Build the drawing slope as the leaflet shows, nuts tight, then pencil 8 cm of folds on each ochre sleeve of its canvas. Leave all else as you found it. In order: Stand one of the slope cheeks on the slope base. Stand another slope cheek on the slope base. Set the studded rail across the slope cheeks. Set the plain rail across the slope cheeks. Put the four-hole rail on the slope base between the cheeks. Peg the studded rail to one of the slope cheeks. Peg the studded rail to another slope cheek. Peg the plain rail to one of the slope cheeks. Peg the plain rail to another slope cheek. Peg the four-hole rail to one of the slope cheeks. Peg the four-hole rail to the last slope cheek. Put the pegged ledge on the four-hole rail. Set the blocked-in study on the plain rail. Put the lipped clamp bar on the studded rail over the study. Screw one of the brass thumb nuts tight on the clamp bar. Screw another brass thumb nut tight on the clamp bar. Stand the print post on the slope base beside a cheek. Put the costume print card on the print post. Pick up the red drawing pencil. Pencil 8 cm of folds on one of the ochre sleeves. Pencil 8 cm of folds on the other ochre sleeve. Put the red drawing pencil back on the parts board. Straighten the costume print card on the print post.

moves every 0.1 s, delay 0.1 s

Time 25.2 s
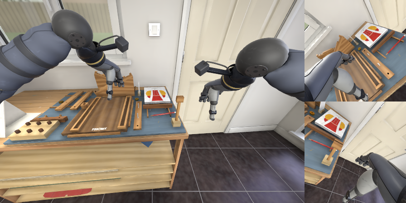C532 R549554331500600500512500599096t515488623i521606624m504606625r487607622l472604602e614533273 L458542345500600500488500401095t515512623i521394624m504394625r487393622l472396602e386529297 E507532

hold
R500498500 L500498500
R500495500e500495500 L500495500e500495500
R500489500e500489500 L500489500e500489500
R500484499e500484500 L500484499e499484500
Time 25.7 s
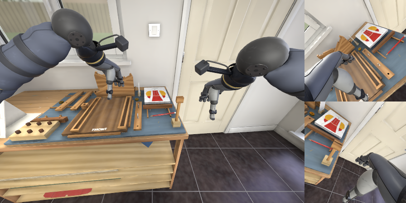C532 R549553331500600500512500599096t515488623i521606624m504606625r487607622l472604602e614534273 L458541345500600500488500401095t515512623i521394624m504394625r487393622l472396602e386529297 E507532

R500480499e500480500 L500480499e500480500
R500476500e499478500 L500476500e501478500
R500475500e499478500 L500475500e502479500
R500480500e499481500 L500480500e501481500
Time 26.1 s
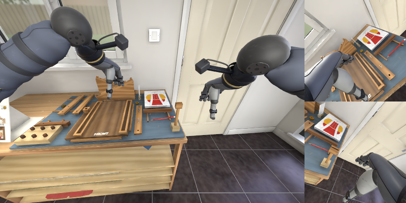C532 R549552331500600500512500599096t515488623i521606624m504606625r487607622l472604602e614532273 L458540345500600500488500401095t515512623i521394624m504394625r487393622l472396602e387528297 E507532

R500484500e500483501 L500483500e500483500
R500482500e500482501 L500482500e500482500
R500480500e500480500 L500480500e500480500
R500480500e500480500 L500481500e500480500
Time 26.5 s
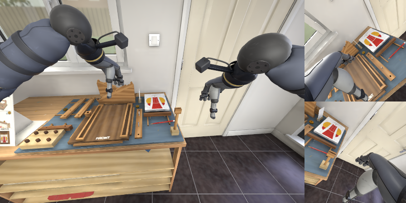C532 R549552331500600500512500599096t515488623i521606624m504606625r487607622l472604602e614533273 L458540345500600500488500401095t515512623i521394624m504394625r487393622l472396602e387528297 E507532

R500480499e500480500 L500480500e500480500
R500481500e500481500 L500481500e500481500
R500482500e500481500 L500481499e500481500
R500481500e500481500 L500480499e500481500
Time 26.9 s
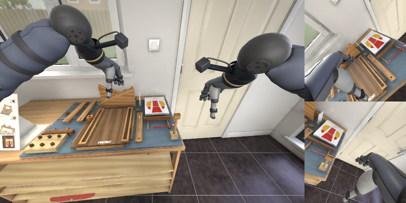C532 R549552331500600500512500599096t515488623i521606624m504606625r487607622l472604602e614533273 L458540345500600500488500401095t515512623i521394624m504394625r487393622l472396602e387528297 E507532

R500481500e500481500 L500481500e500481500
R500480500e500481500 L500481500e500481500
R500481500e500481500 L500482500e500481500
R500482499e500481500 L500481500e500481500
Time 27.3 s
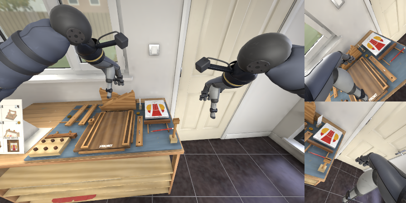C532 R549552331500600500512500599096t515488623i521606624m504606625r487607622l472604602e614533274 L458540345500600500488500401095t515512623i521394624m504394625r487393622l472396602e387528297 E507532

R500481499e500481500 L500480500e500481500
R500481500e500481500 L500481500e500481500
R500480500e500481500 L500481500e500481500
R500481500e500481500 L500481500e500481500
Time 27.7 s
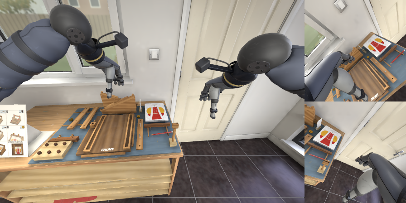C532 R549552331500600500512500599096t515488623i521606624m504606625r487607622l472604602e614533274 L458540345500600500488500401095t515512623i521394624m504394625r487393622l472396602e387528297 E507532

R500482500e500481500 L500481500e500481500
R500484500e501482500 L500484499e499482500
R500488500e501485500 L500489499e498485500
R500494500e501492500 L500494500e499492500
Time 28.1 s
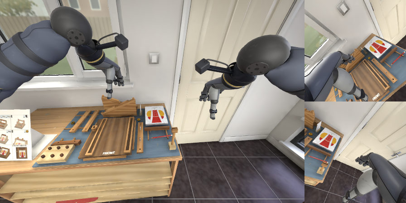C532 R549554331500600500512500599096t515488623i521606624m504606625r487607622l472604602e614534274 L458541345500600500488500401095t515512623i521394624m504394625r487393622l472396602e386529297 E507532

Le500498500
hold
hold
hold
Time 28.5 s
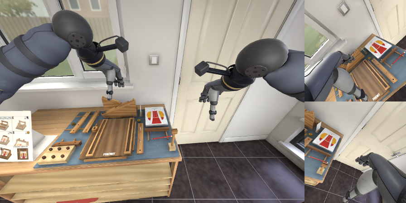C532 R549554331500600500512500599096t515488623i521606624m504606625r487607622l472604602e615534273 L458542345500600500488500401095t515512623i521394624m504394625r487393622l472396602e386529297 E507532

hold
B500500502
B500500509
B500500519
B499500529
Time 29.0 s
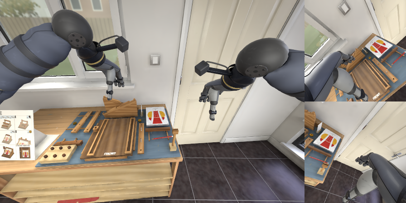C532 R549554331500600500512500599096t515488623i521606624m504606625r487607622l472604602e614534273 L458542345500600500488500401095t515512623i521394624m504394625r487393622l472396602e386529297 E507532

R497499500 L497500500 B499500538
B499500546
B499500554
B499500560
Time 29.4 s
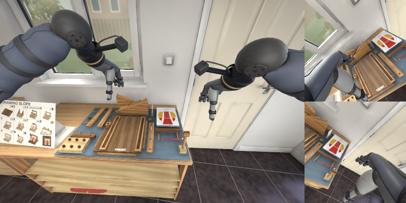C532 R548554331500600500512500599096t515488623i521606624m504606625r487607622l472604602e614534274 L458542345500600500488500401095t515512623i521394624m504394625r487393622l472396602e386529297 E507532

B499500566
R499500500 L499500499 B499500571
B498500576
B498500579
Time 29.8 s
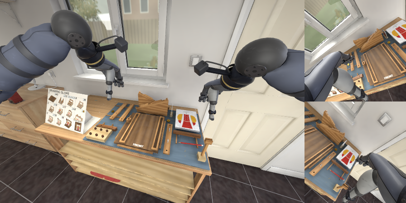C532 R548554331500600500512500599096t515488623i521606624m504606625r487607622l472604602e614534274 L458542345500600500488500401095t515512623i521394624m504394625r487393622l472396602e386529297 E507532

B498500580
L500499499 B499500580
B499500579
B498500577
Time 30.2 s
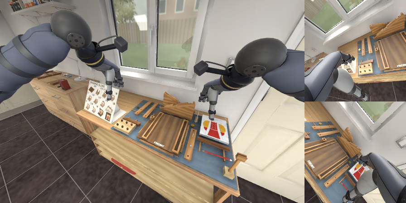C532 R548554331500600500512500599096t515488623i521606624m504606625r487607622l472604602e614534274 L458542345500600500488500401095t515512623i521394624m504394625r487393622l472396602e386529297 E507532

B498500574
B499500570
B499500564
B499500557
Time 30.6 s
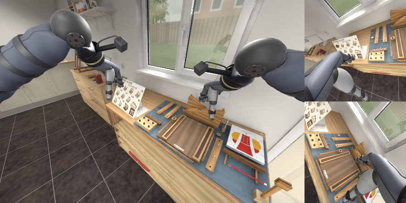C532 R548554331500600500512500599096t515488623i521606624m504606625r487607622l472604602e616534271 L458542345500600500488500401095t515512623i521394624m504394625r487393622l472396602e388529300 E507532

B499500550
B499500542
R501499499 B499500534
L502500500 B499500525
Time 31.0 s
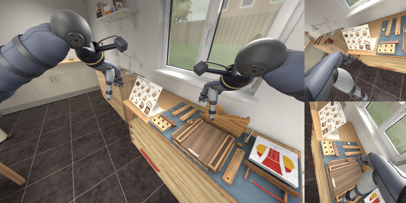C532 R548554331500600500512500599096t515488623i521606624m504606625r487607622l472604602e614534274 L458542345500600500488500401095t515512623i521394624m504394625r487393622l472396602e386529297 E507532

B500500515
R502501499 L502500500
B508500500
R501500500 B520500499
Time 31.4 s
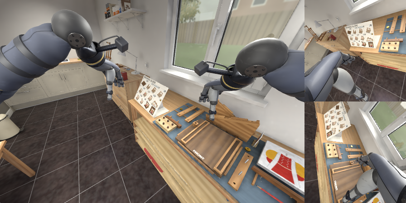C532 R549554331500600500512500599096t515488623i521606624m504606625r487607622l472604602e615534274 L458541345500600500488500401095t515512623i521394624m504394625r487393622l472396602e386529298 E507532

B533500499
B544500499
B553500500
B558500500
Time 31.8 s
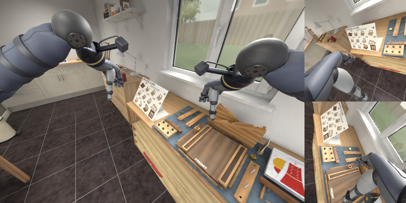C532 R549554331500600500512500599096t515488623i521606624m504606625r487607622l472604602e615534274 L458542345500600500488500401095t515512623i521394624m504394625r487393622l472396602e386529297 E507532

R501500500 B561500500
B561500500
B559500500
B553500500
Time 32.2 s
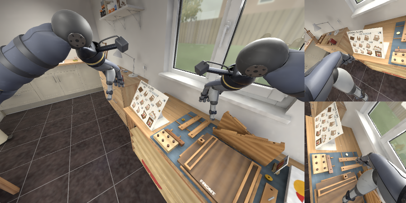C532 R549554331500600500512500599096t515488623i521606624m504606625r487607622l472604602e614534273 L458542345500600500488500401095t515512623i521394624m504394625r487393622l472396602e386529297 E507532

L500499499 B544500500
B533500500
B520500500
hold
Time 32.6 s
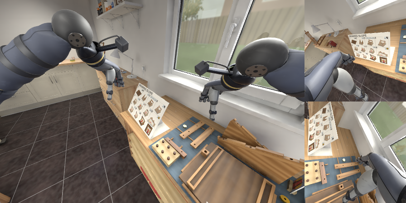C532 R549554330500600500512500599096t515488623i521606624m504606625r487607622l472604602e614534272 L458542345500600499488499401095t515512623i521394624m504394625r487393622l472396602e386529296 E507532

B501500494
B499500484
B500500473
L503501502 B500500463
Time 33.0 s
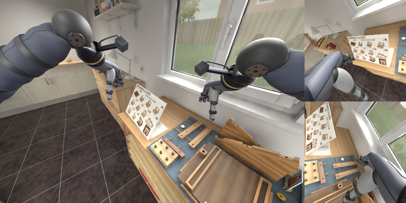C532 R549553331500600500512500599096t515488623i521606624m504606625r487607622l472604602e615534274 L458541345500600500488500401095t515512623i521394624m504394625r487393622l472396602e387529298 E507532

B500500453
R502500499 B500500445
B500500438
L501499499 B500500432
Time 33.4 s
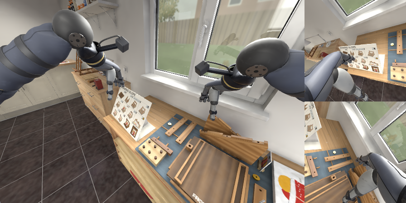C532 R549554330500600500512500599096t515488623i521606624m504606625r487607622l472604602e613534276 L459542345500600500488500401095t515512623i521394624m504394625r487393622l472396602e384529295 E507532

R501500500 B500500427
B500500423
B500500422
B500500422
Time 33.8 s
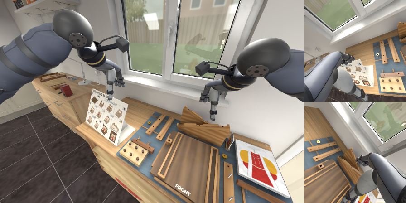C532 R549554330500600500512500599096t515488623i521606624m504606625r487607622l472604602e613534277 L459542345500600500488500401095t515512623i521394624m504394625r487393622l472396602e384529294 E507532

B500500423
B500500426
B500500430
B500500436
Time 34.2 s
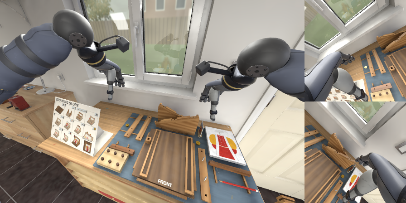C532 R549554330500600500512500599096t515488623i521606624m504606625r487607622l472604602e615534273 L459542345500600500488500401095t515512623i521394624m504394625r487393622l472396602e386529297 E507532

B500500443
B500500451
B500500460
R498500500 B500500470
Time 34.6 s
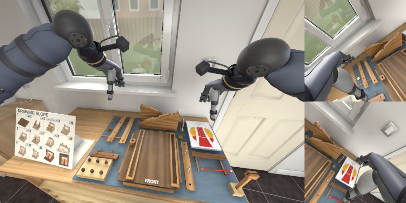C532 R549554330500600500512500599096t515488623i521606624m504606625r487607622l472604602e615534273 L459542345500600500488500401095t515512623i521394624m504394625r487393622l472396602e386529297 E507532

L498500500 B500500481
B500500492
R498500500 L498500499
hold
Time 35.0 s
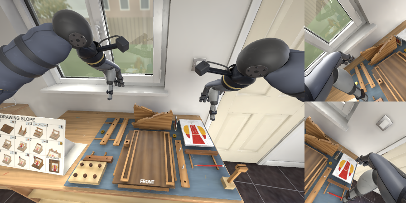C532 R549554331500600500512500599096t515488623i521606624m504606625r487607622l472604602e614534273 L458542345500600500488500401095t515512623i521394624m504394625r487393622l472396602e386529297 E507532

L499500500
hold
hold
R500499500
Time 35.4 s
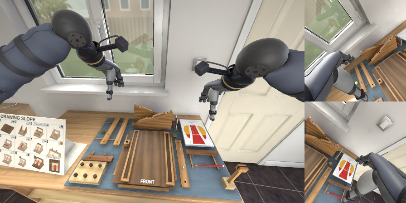C532 R549554331500600500512500599096t515488623i521606624m504606625r487607622l472604602e614534274 L458542345500600500488500401095t515512623i521394624m504394625r487393622l472396602e386529297 E507532

hold
hold
R500500500
E500501
E500514
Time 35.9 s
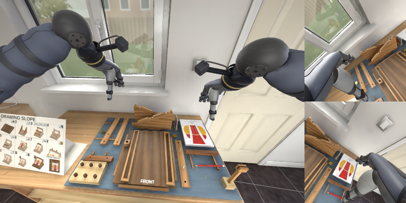C532 R549554331500600500512500599096t515488623i521606624m504606625r487607622l472604602e614534274 L458542345500600500488500401095t515512623i521394624m504394625r487393622l472396602e386529297 E507532

E499539
E498565
E498575
E498562
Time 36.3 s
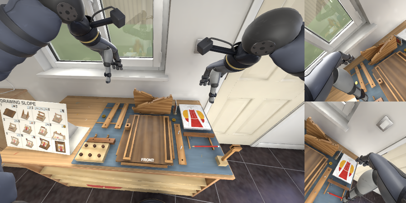C544 R548549334500600500512500599096t515488623i521606624m504606625r487607622l472604602e614529277 L457537347500600500488500401095t515512623i521394624m504394625r487393622l472396602e386524299 E506545

hold
hold
hold
hold
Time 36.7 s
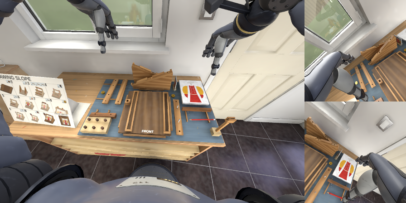C552 R547547336500600500511500599096t515488623i521606624m504606625r487607622l472604602e614526280 L457534349500600500489500401095t515512623i521394624m504394625r487393622l472396602e385522301 E506552

hold
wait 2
R491509512t500508501i500492501m500492500r500492500l500494503 L494515503502501500500t500492501i500508501m500508500r500508500l500506503
R482519525500499500500t500512501i500488501m500488500r500488500l500491505 L488530507505502499500t500489501i500512501m500512500r500512500l500509505
R476526532t500512501i500487501m500488500r500488500 L483540510506502499500t500488501i500513501m500512500r500512500
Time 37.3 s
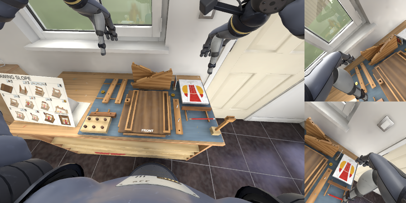C552 R544550342500600500511500599088t515495624i521598626m504599625r488599622l472599605e610528285 L454541351500600504487504401088t515505624i521402626m504401625r488400622l472401605e381526299 E506552

R475527534t500512500i500489500m500488500r500488500l501494503 L482543511506503499500t500488500i500511500m500512500r500512500l501506503
R476528533501499500500t500512500i500489500m500488500r500488500l501492503 L484543509506503499500t500488500i500511500m500512500r500512500l501509503
R477528532501499500500t500512500i500489500m500488500r500488500l501490502 L485542508506503499500t500488500i500511500m500512500r500512500l500510502
R477528531501499500500t500501500i500499500m500496500r500495500l500492501 L484542508506503499500t500488500i500511500m500512500r500512500l500511501e480521476
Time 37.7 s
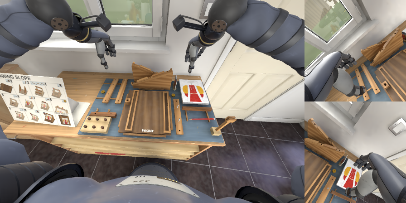C552 R533563356500600500509500600059t515510624i521583626m504584625r488584622l473589609e601533295 L448560356502599512483513402059t515491624i521417626m504416625r488415622l473412609e372538291 E506552

R476529532t500511500i500496500m500498500r500495500l500493500 L482542509506503499500t500494500i500506500m500507500r500507500l500508500e482517475
R475528533501499500500t500502500i500497500m500497500l500498500 L482542509506503498500t500491499i500505499m500502499r500505500l500507500
R475528533t500503500m500495500r500496500l500496500e471510518 L482541509506503498500t499500500i500504500m500503500r500503500l500503500
R475528533t500501500m500499500 L485537508506502499500t500497500m500504500r500503500l500504500
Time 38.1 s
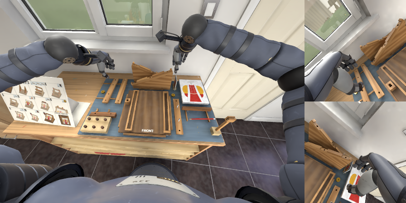C552 R523575371501600500508500600050t515515625i521580626m504580625r488579622l473583609e589538303 L440578360505598521479522405042t515481624i521425625m504422625r488424622l472421609e366546281 E506552

R475527532501499501500t501517497i500491499m500496499 L489530506505502499500t501491499i500505500m500503500
R475527532t500502500i500498500m500498500 L494517503t502475494i500513497m500506498
R475527533t500507499i500495499m500495499 Lt500497500i500502500m500501500
R474527533t499492501i500503500m500500501 Lt499508502i500496501
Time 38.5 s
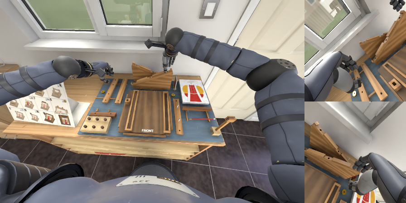C552 R512587385500600500507500600039t515521624i521575625m504577625r488578622l473580609e574544310 L437586362506597525477526406019t516466621i521434624m504428624r488425622l473424609e364548277 E506552

R475526532501499500500 Lt499514503m500498501
R478524528m500501500 Li500496500
R482520522
R490511513
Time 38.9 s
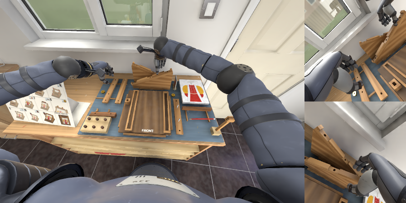C552 R502598397500600500506500600045t514517624i521577625m504577625r488578622l473580609e556550313 L437586362506597525478526406038t515480624i521427625m504426625r488425622l473424609e364548277 E506552

hold
hold
hold
R500500500
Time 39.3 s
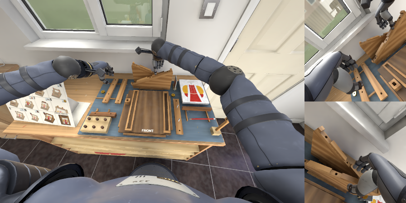C552 R501599398500600500506500600045t514516624i521577625m504577625r488578622l473580609e554551313 L437586362506597525477526406038t515480624i521426625m504426625r488425622l473424609e364548277 E506552

hold
hold
R500500500
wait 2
R500517500t501505500i500496500m500496500r500496500l500496500e499505500 Lt500504500i500496500m500496500r500497500l500496500
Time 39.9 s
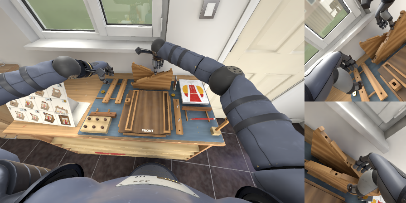C552 R501599399500600500506499600045t514516624i521577625m504577625r488578622l473580609e554551313 L437586362506597525477526406038t515480624i521426625m504426625r488425622l473424609e364548277 E506552

R500534500t501512500i500488500m500489500r500488500l500488500
R500542500t500512500m500489500r500488500l500488500 Li500497500l500497500
R501539500t500511500i500488500m500489500r500488500l500488500 L500500500
R500528499t500507500i500495500m500493500r500494500l500495500
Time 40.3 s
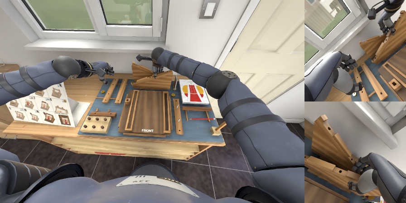C552 R501613399500600500506500600024t515527624i521566625m504567625r488567622l473569609e552558313 L437586362506597525477526406045t515484624i521423625m504423625r488423622l472420609e364548277 E506552

R500515499500500500500t501508498i500495499m500498500r500494500l500495500
R500505500t502521492i499490496m500496498l500496500
Rt504533484i499483493m500493496l500497500
Rt504533483i499482492m500491495r501493497
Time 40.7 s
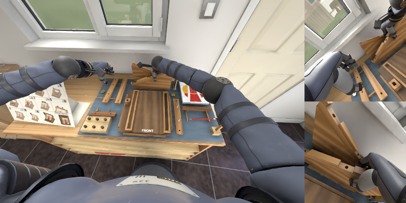C552 R501619399500600500506500600013t515534623i521561625m504562625r487562622l472562609e552561312 L437586362506597525477526406046t515484624i521423625m504423625r488423622l472420609e364548277 E506552

Rt504533483i500480492m501489496r501492497l501497499
Rt504533484
Ri499480492
Rt503532484i498481493m500491496l500499500
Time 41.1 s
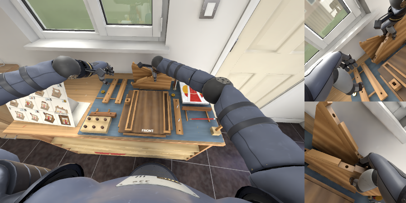C552 R501619399500600500506500600012t516534623i522561625m505561624r488561622l473561609e552561312 L437586362506597525477526406046t515484624i521423625m504423625r488423622l472420609e364548277 E506552

Rt503530486i498483494m500492497r500494498
R500497500t503528488i499485494m500493497
R500493500t502526489i498486494r500495498
R500485500t502524490i499486495m500494497
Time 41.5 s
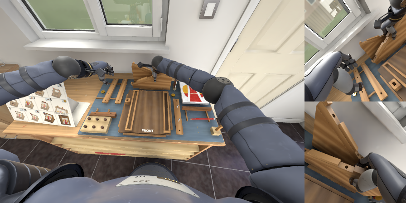C552 R501618398500600500506500600012t516533623i521561625m505561625r487561622l473561609e552560312 L437586362506597525477526406046t515484624i521423625m504423625r488423622l472420609e364548277 E506552

R500478498500499500500t502523491i500487495
R498474492501493502500t502522491e518487501
R496475486502486503500m500495498e528488500
R497478481502483503500e533493497
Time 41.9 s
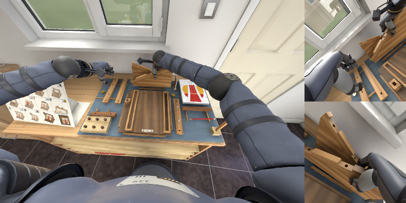C552 R500610396498600501498499600012t517534623i521561625m504561624r487559621l473561609e556557313 L437586362506597525477526406046t515484624i521423625m504423625r488423622l472420609e364548277 E506552

R497480479503482503500t499523491i499486495m500495498r501497499e532496496
R499482478504482503500e533497494
R500484477504482503500e533497492
R503485478504482503500
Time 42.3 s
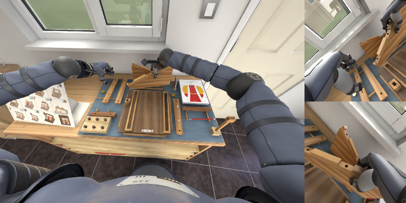C552 R499602386493600506468492594012t517534623i521561625m504561624r488560621l473561609e574554310 L437587362506597525477526406046t515484624i521423625m504423625r488423622l472420609e364548277 E506552

R506487478504482503500
R509490478504482503500
R511492478505482502500 L503500502
R513493479505482502500 L514501514498498502500
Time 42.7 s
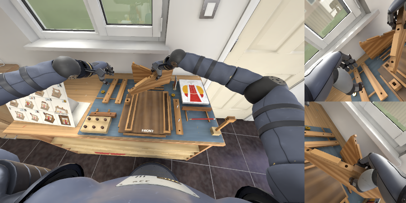C552 R502598378488599510447485584012t517534623i521561625m504561624r488560621l473561609e584555306 L437586362506597525478526406046t515484624i521423625m504423625r488423622l472420609e364548277 E506552

R515494481505482503500 L526503527495497503500
R516497483505483503500 L534504535494496503500
R517498483505483502500e524503484 L537505538494495503500e540497552
R516497481506482502500e522504484 L537504538494495503500e544495549
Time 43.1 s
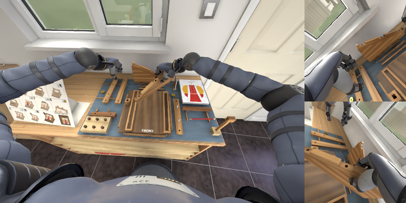C552 R508596369481597515426476562012t517533623i521561625m504561624r488560621l473561609e598557297 L450589376501599517482516403046t515484624i521423625m504423625r488423622l472420609e378548298 E506552

R516497481506482502500 L536501538494495502500e547496544
R516498482505482502500 L536501538494495501500e550497540
R516497483505482501500t498523491 L537501539494496501500e552497534
R515499482504482501500 L536502539495496501500e554499529
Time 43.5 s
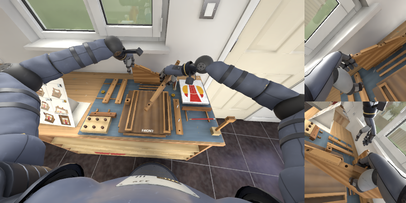C552 R515596361475595517412470538012t516533623i521561625m504561624r488560621l473561609e606561291 L466590393498600506489506401046t515484624i521423625m504423625r488423622l472420609e400547316 E506552

R515499481504482501500 L535504538496496500500e556501524
R515498481504482501500 L534509538497497499500e557502519
R514498482504482501500 L532513537499498499500
R513501482504482500500 L527518531500499499500
